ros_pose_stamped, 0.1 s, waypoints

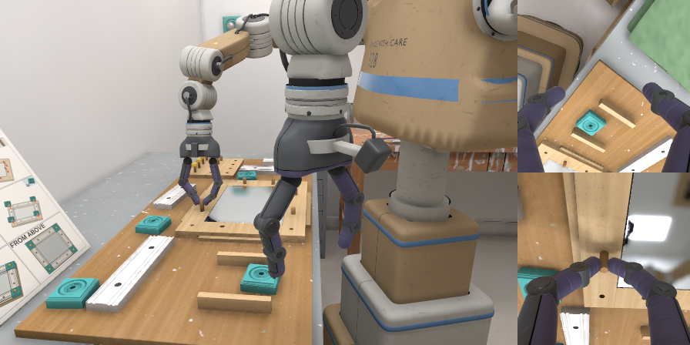R 482 -113 60, 4 14 -99, -96 29 0, 4, tips 0 -10 145, 0 11 146. L 356 349 170, 0 0 -100, 91 41 0, 80, tips 0 48 146, 0 -48 146. Base. Camera 465 691 374, -14 -94 -30, -99 16 -3
right_pose: {position: {x: 0.4816, y: -0.1132, z: 0.0596}, orientation: {x: -0.592, y: 0.802, z: 0.044, w: 0.060}}
right_gripper: {position: 0.0043}
right_thumb: {thumb_x: 0.0000, thumb_y: -0.0104, thumb_z: 0.1454}
right_index: {index_x: 0.0000, index_y: 0.0105, index_z: 0.1459}
left_pose: {position: {x: 0.3563, y: 0.3491, z: 0.1701}, orientation: {x: 0.545, y: 0.838, z: -0.002, w: 0.001}}
left_gripper: {position: 0.0798}
left_thumb: {thumb_x: 0.0000, thumb_y: 0.0484, thumb_z: 0.1461}
left_index: {index_x: 0.0000, index_y: -0.0480, index_z: 0.1463}
base: {forward: 0.0000, left: 0.0000, turn_left: 0.000}

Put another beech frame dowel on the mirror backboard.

right_pose: {position: {x: 0.4805, y: -0.1132, z: 0.0547}, orientation: {x: -0.595, y: 0.800, z: 0.045, w: 0.057}}
right_gripper: {position: 0.0000}
right_thumb: {thumb_x: 0.0000, thumb_y: -0.0014, thumb_z: 0.1418}
right_index: {index_x: 0.0000, index_y: -0.0036, index_z: 0.1397}
left_pose: {position: {x: 0.3563, y: 0.3487, z: 0.1702}, orientation: {x: 0.549, y: 0.836, z: 0.000, w: 0.000}}
left_gripper: {position: 0.0793}
left_thumb: {thumb_x: 0.0000, thumb_y: 0.0487, thumb_z: 0.1461}
left_index: {index_x: 0.0000, index_y: -0.0481, index_z: 0.1462}
base: {forward: 0.0003, left: 0.0004, turn_left: -0.001}
